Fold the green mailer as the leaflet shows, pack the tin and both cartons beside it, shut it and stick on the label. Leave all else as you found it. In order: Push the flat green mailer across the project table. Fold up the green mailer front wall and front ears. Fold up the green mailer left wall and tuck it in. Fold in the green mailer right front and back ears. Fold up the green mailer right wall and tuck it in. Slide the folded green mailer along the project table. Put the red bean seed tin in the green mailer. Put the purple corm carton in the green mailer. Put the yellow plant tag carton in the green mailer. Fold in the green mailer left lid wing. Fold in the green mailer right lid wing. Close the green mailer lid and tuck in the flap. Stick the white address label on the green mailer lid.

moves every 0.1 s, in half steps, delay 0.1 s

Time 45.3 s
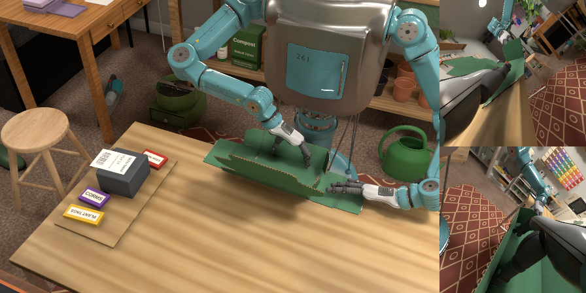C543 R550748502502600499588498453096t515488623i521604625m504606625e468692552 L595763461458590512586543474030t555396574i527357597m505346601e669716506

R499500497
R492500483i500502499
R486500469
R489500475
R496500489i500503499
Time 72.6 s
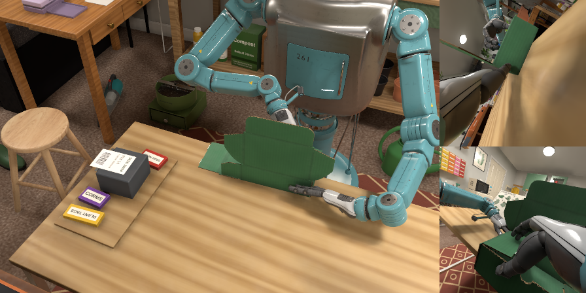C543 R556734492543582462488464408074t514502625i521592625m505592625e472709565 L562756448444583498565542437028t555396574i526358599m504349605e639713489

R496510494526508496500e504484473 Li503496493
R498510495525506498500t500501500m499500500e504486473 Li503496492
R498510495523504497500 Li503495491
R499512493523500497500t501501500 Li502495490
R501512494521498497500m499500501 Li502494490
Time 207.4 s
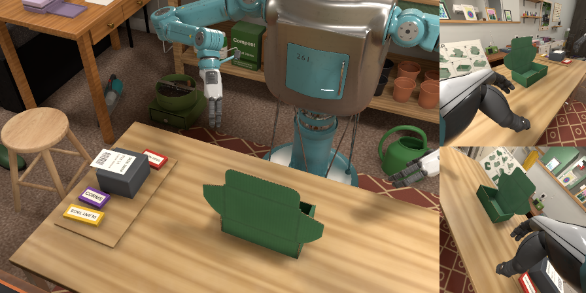C543 R492713511500600491501491400070t515505625i521589626m504589625e451682598 L619714452448576539567507574075t515498624i521408626m504408625e699658508

L544494505518484504500e504456515
L517496501e503490508
Le500502500
hold
hold
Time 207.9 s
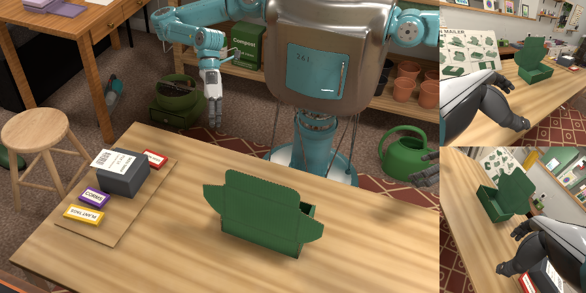C543 R492713511500600491501491400070t515505625i521589626m504589625e451683598 L626713453443571542559500581075t515498624i521408626m504408625e700653510

L499500502 B503498500
B512492500
B525485500
B537479500
B545475500
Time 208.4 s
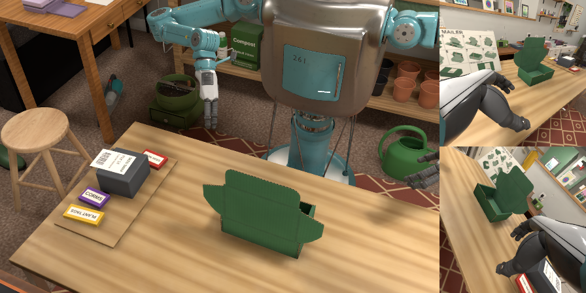C543 R485712506500600491501491400070t515505625i521589626m504589625e441683591 L619713449443571542559500581075t515498624i521408626m504408625e690653503

B549472500
B548472500
B543475500
B535479500
B525486500
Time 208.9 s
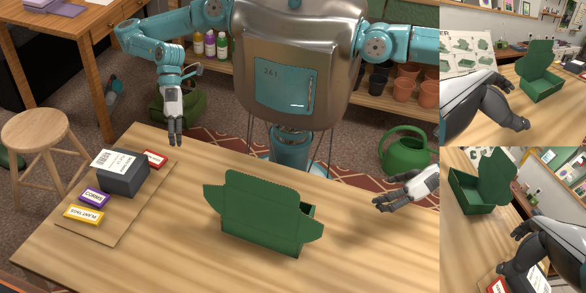C543 R461713488501600491501491400070t515505625i521589626m504589625e418683575 L595713431443571542559500580075t515498624i521408626m504408625e667653486

B512493500
hold
hold
hold
hold
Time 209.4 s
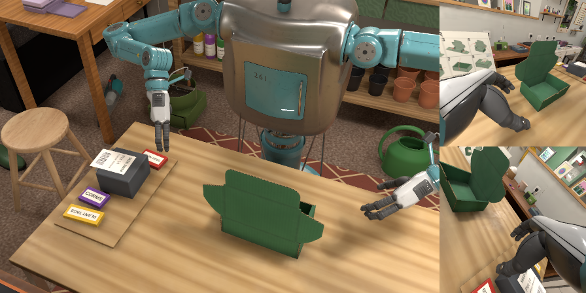C543 R457712486500600491501491400070t515505625i521589626m504589625e415683573 L591713428443571542559500580075t515498624i521408626m504408625e665653484

hold
L500500500
hold
hold
hold
R492506507500486504500t500498500i500502500m500502500
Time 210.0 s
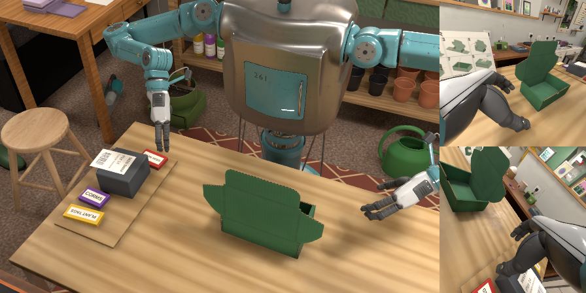C543 R457713485500600491501491400070t515505625i521589626m504589625e415683573 L591713428443571542559500580075t515498624i521408626m504408625e664653484

R485512513499472506500t500493500i500508500m500507500
R480514515499466506500t500488500i500513500m500513500
R480514515498464508500t500487499i500513499m500514500
R480514515498464508500
R482516516498466508500
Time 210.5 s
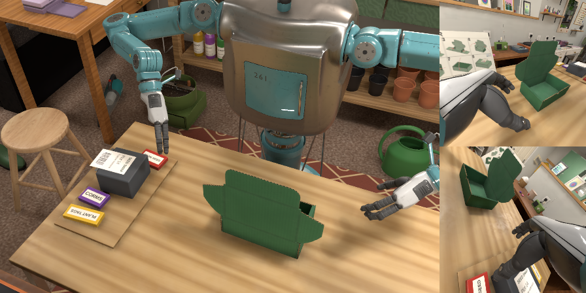C543 R453716489497599490528491404096t515491624i521603625m504603625e415676582 L591713428443571542559500580075t515498624i521408626m504408625e664653484

R480516515498466508500
R480514515498466508500
R480514515499466506500
R480514515500466509500
R480514515500466509500
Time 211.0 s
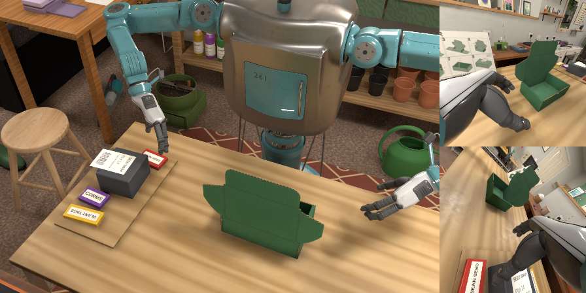C543 R447719493493599487556493418096t515489623i521605625m504605625e415672586 L591713428443571542559500580075t515498624i521408626m504408625e664653484

R480514515498464508500
R479516517498464508500
R481516518500466509500
R482514516500466509500
R483512514498468508500
